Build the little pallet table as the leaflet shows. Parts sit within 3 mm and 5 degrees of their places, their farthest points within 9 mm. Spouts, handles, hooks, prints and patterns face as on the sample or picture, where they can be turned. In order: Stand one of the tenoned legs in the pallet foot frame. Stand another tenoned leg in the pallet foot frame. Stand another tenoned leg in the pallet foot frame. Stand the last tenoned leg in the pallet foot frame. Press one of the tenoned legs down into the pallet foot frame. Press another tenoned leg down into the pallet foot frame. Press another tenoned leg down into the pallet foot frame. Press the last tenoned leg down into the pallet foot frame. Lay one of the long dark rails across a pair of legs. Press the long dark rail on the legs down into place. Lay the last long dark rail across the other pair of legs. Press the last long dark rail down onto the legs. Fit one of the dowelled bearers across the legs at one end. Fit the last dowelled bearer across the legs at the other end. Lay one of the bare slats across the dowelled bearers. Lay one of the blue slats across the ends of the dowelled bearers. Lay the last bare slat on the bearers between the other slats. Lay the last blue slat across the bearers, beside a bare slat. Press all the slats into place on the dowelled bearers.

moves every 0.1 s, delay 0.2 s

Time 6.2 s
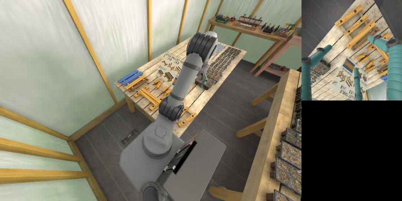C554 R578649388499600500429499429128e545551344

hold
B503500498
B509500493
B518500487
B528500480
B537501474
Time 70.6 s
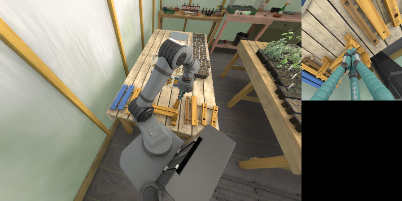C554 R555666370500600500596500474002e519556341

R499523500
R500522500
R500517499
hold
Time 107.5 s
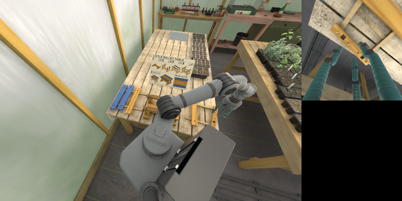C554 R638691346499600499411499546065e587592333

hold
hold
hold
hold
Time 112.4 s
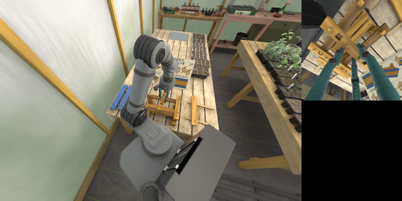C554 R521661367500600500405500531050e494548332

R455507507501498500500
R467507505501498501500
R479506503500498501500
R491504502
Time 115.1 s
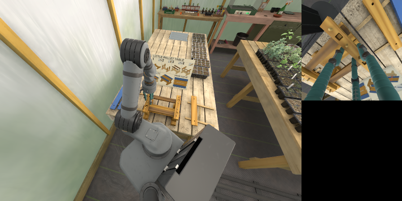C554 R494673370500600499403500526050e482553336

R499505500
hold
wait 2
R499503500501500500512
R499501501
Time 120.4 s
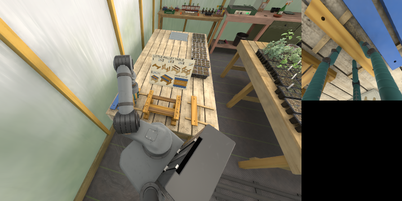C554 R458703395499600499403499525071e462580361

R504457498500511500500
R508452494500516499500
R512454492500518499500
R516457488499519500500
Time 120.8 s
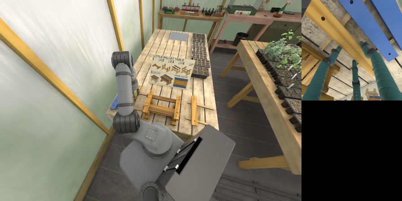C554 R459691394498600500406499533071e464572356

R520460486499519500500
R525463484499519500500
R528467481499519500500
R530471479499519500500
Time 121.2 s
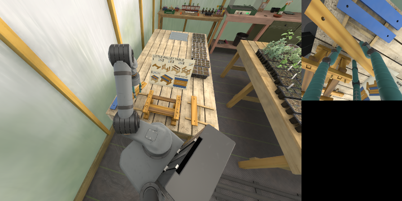C554 R467670389499600501420499560071e469557341

R532474478499520499500
R534478477499520499500
R536482476499519500500
R537486475499519500500
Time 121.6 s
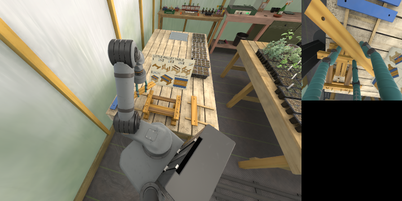C554 R480657380499600501441499581071e474549330

R538489475498519499500
R538493475498519499500
R537496475499520500500
R536500476499520500500
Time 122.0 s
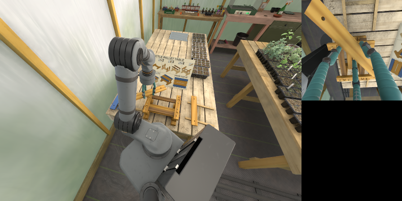C554 R495652369499600500466499594071e479545322

R534504477499519499500
R531509479499519499500
R528514481499519499500e513505501
R523519485499518499500
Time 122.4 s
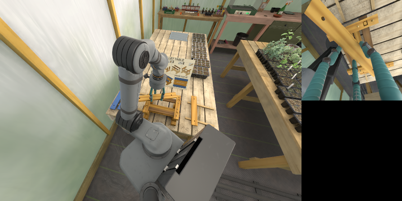C554 R508652360499600500491500600071e483544319

R516521489500516499500
R508518495500513499500
R503512498500508499500
R501506499500504500500
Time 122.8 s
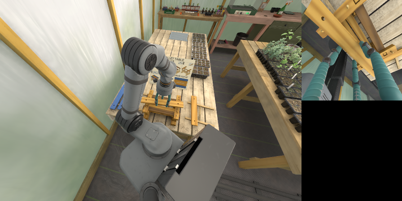C554 R519660353499600500521500598071e490546321

hold
R500500500500500500500
hold
hold
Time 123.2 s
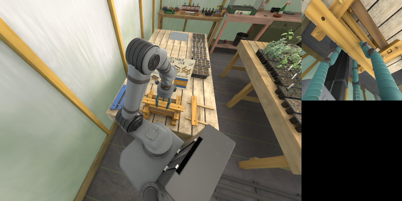C554 R519663353499600500527501596071e491547322

hold
hold
R500501500502500500500
R499504500504499499500
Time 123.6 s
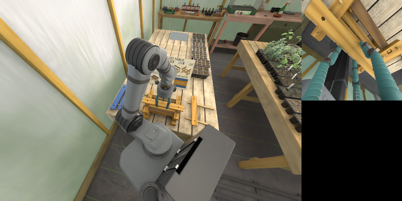C554 R519663353500600499526501596071e491547322

R498506501506499498500
R498506501507499498500
R499506500
R500507500
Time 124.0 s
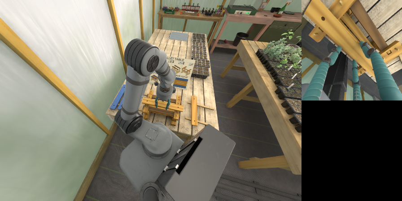C554 R518665353502600507525492596071e490547319

R500509500
R500512500499500500500
R500515500
R500517500
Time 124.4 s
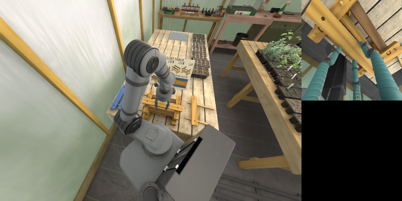C554 R519666354502599511525489596071e490547320

hold
hold
hold
R500514501
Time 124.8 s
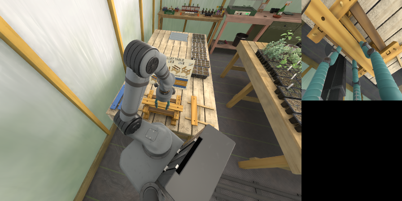C554 R519666354501599511525489596071e491547320

hold
hold
R498499500
R498494500
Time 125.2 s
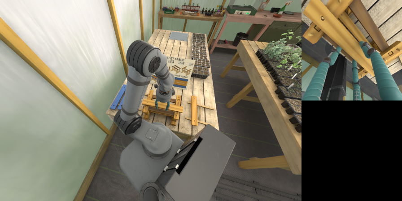C554 R519669353503600509525491596071e492548321

R499489500
R500486500
R501491500
hold
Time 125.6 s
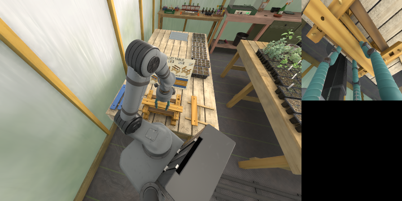C554 R518665353501600509526491596071e490547319

R500498501
hold
hold
hold
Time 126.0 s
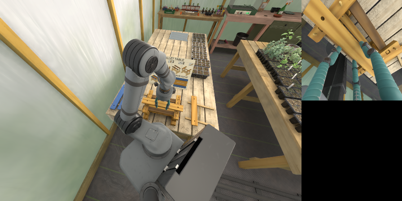C554 R519664353502600509525491596071e489546318

hold
R500500500498501500500
R500501499496501501500
R500504500
R500506501499500500500
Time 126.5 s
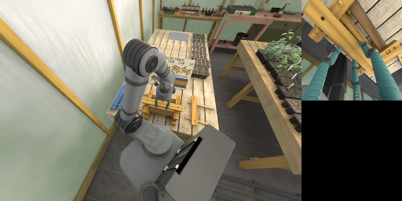C554 R518664353501600506526494596071e490546320

R499507500
R499508499
R499508499
R500507500
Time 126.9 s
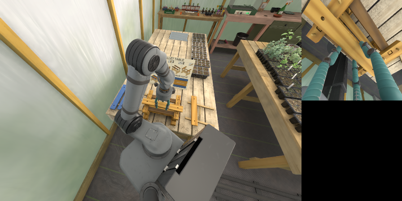C554 R518667353502600505526495596071e491548322

hold
R500502500
hold
hold
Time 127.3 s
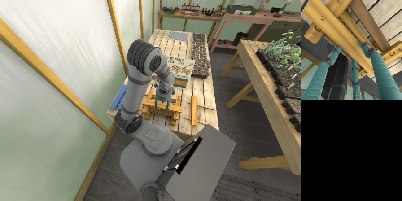C554 R518669353502600505526495596071e492548323

hold
R500502500500500501511
hold
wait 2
R500499500
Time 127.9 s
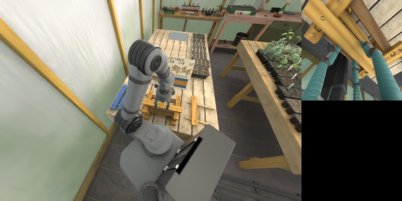C554 R518669353501600505526495596082e493548323

hold
hold
hold
R500492500
R499483501500499500500
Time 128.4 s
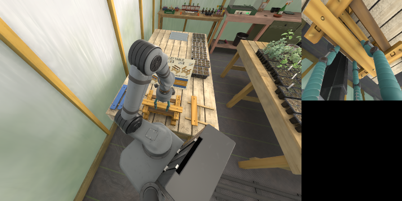C554 R518669353501600505526495596082e493548323

R495473503500495500500
R490467506499490500500
R482471511499485500500
R474480517499482500500
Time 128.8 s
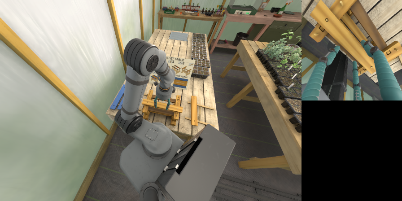C554 R517660354501600505521495598082e486545318

R467491522499481500500
R462499524499481500500
R460505525500481500500
R459509527500481500500
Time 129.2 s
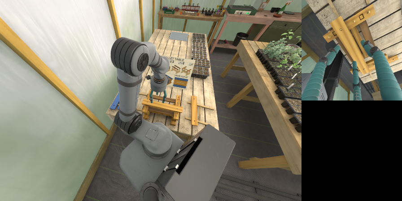C554 R505653362500600503495497600082e480544318

R458513528500481500500
R457516528500481501500
R457519528501481501500
R457521528501481501500
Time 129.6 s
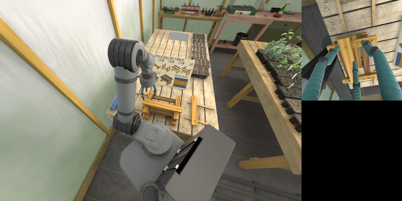C554 R488657373501600502467498594082e475548327

R457523527501481500500
R458524527500481500500
R459525527500481501500
R461526527501481501500
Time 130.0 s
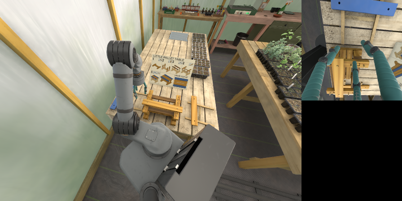C554 R469667385501600501441499581082e467556340

R463528525501482501500
R464528524501482501500
R466529523501481501500
R469529521500481501500
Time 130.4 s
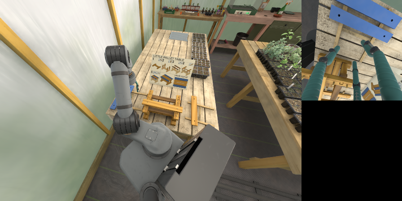C554 R453678396500600500421500561082e459567352

R475528517500482501500
R482525514501483501500
R490518509501487501500
R496511504501492501500
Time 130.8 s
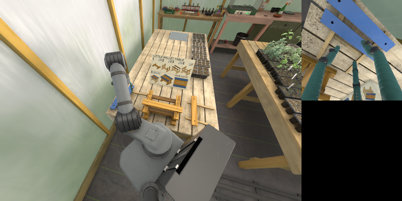C554 R440690404500600499407500537082e452579361

hold
R500501500
hold
hold
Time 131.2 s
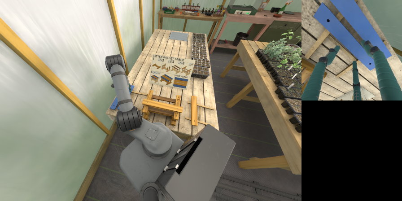C554 R438694405499600500404499528082e452581362

hold
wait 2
R502507499e499508499
R504513498e500509501
R503515498499500499500e499511503
